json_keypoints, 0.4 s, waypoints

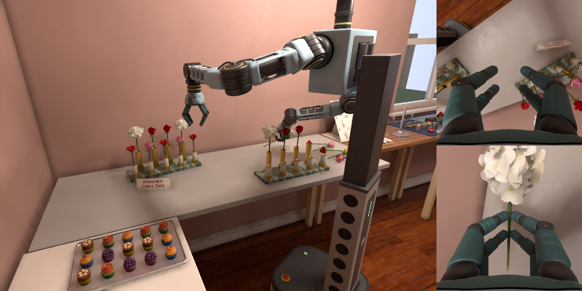R 441 -255 896, 47 -37 -80, -84 10 -54, 1, tips 19 -8 131, 19 9 131, -19 8 131, -19 -9 131. L 491 399 1135, 0 0 -100, 81 59 0, 35, tips 18 25 131, 19 -26 131, -19 -25 131, -19 26 131. Base. Camera -356 1134 1442, 65 -67 -35, -72 -69 -3
{"right": {"points": [384.1, -210.3, 992.2, 449.7, -255.8, 902.0, 432.2, -253.7, 890.7], "thumb": [18.6, -7.6, 131.1], "index": [18.6, 9.5, 131.2], "middle": [-18.6, 8.3, 130.7], "ring": [-18.6, -9.4, 130.7]}, "left": {"points": [490.9, 399.2, 1255.1, 513.0, 414.9, 1135.0, 468.3, 382.5, 1135.2], "thumb": [18.4, 25.5, 130.7], "index": [18.6, -26.0, 130.8], "middle": [-18.6, -25.5, 130.6], "ring": [-18.6, 25.7, 131.0]}, "base": [0.0, 0.0, 0.000]}

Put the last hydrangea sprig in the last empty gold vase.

{"right": {"points": [297.9, -197.8, 1045.7, 392.7, -238.5, 983.7, 379.1, -245.8, 970.9], "thumb": [18.6, -1.0, 128.5], "index": [18.6, 0.1, 127.3], "middle": [-18.6, 0.0, 127.2], "ring": [-18.6, -2.4, 127.6]}, "left": {"points": [491.2, 398.7, 1255.1, 513.5, 414.7, 1135.0, 468.7, 382.2, 1135.1], "thumb": [18.1, 26.3, 130.9], "index": [18.6, -26.1, 130.7], "middle": [-18.6, -25.3, 130.6], "ring": [-18.6, 25.6, 131.1]}, "base": [-0.1, 0.2, 0.000]}
